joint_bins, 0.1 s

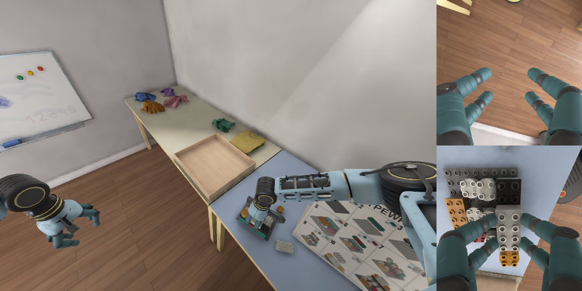R joints 81 41 -119 105 72 -58 -70, 396 -165 84, 0 0 -100, -77 63 0, 24, tips 19 -21 129, 19 20 130, -19 20 130, -19 -21 130. L joints 72 101 -89 123 83 -74 -7, 326 421 221, 1 0 -100, -86 51 -1, 45, tips 18 31 131, 19 -30 131, -19 -31 131, -19 30 131. Torso joints 772. Base. Camera 132 -1 739, 74 -2 -67, -3 -100 0

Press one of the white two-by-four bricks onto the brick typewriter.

132 129 127 132 130 127 129 25 128 115 134 128 146 137 128 147 137 128 107 137 128 128 128 128 128 128 128 103 128 128 128 128 128 128 128 128 128 128 128 128 128 128 128 128
